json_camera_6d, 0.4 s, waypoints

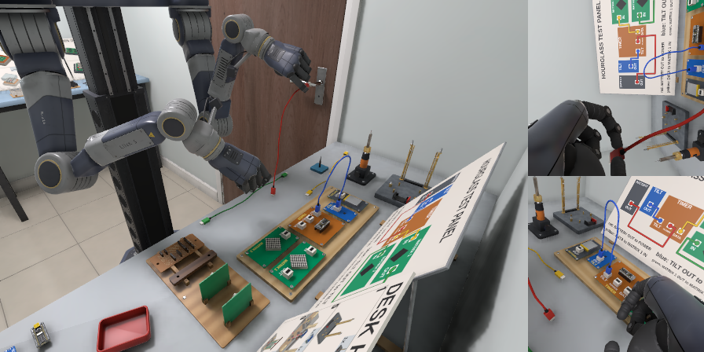R -35 19 694, 12 59 80, 94 18 -28, 15, tips 17 26 107, 17 68 108, 6 43 74, -10 40 66, -21 39 59. L 116 -245 756, 73 40 55, -37 -44 82, 2, tips 18 -34 106, 24 -57 108, 7 -45 62, -10 -43 55, -22 -42 51. Base. Camera 491, 1 -85 -53
{"right": {"position": [-0.035, 0.019, 0.694], "rotation": [0.314, -0.784, 0.536, 0.941, 0.185, -0.282], "gripper": 0.015, "thumb": [0.017, 0.026, 0.107], "index": [0.017, 0.068, 0.108], "middle": [0.006, 0.043, 0.074], "ring": [-0.010, 0.040, 0.066], "little": [-0.021, 0.039, 0.059]}, "left": {"position": [0.116, -0.245, 0.756], "rotation": [-0.574, 0.801, 0.172, -0.373, -0.442, 0.815], "gripper": 0.002, "thumb": [0.018, -0.034, 0.106], "index": [0.024, -0.057, 0.108], "middle": [0.007, -0.045, 0.062], "ring": [-0.010, -0.043, 0.055], "little": [-0.022, -0.042, 0.051]}, "base": [0.000, 0.000, 0.000]}

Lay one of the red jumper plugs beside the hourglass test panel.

{"right": {"position": [0.026, 0.011, 0.725], "rotation": [0.025, -0.815, 0.579, 1.000, 0.024, -0.010], "gripper": 0.015, "thumb": [0.017, 0.026, 0.106], "index": [0.017, 0.068, 0.108], "middle": [0.006, 0.043, 0.074], "ring": [-0.010, 0.040, 0.066], "little": [-0.021, 0.039, 0.059]}, "left": {"position": [0.104, -0.264, 0.672], "rotation": [-0.491, 0.801, 0.342, -0.243, -0.503, 0.830], "gripper": 0.000, "thumb": [0.020, -0.043, 0.102], "index": [0.020, -0.049, 0.103], "middle": [0.007, -0.045, 0.062], "ring": [-0.010, -0.043, 0.056], "little": [-0.021, -0.042, 0.051]}, "base": [0.000, 0.000, 0.000]}
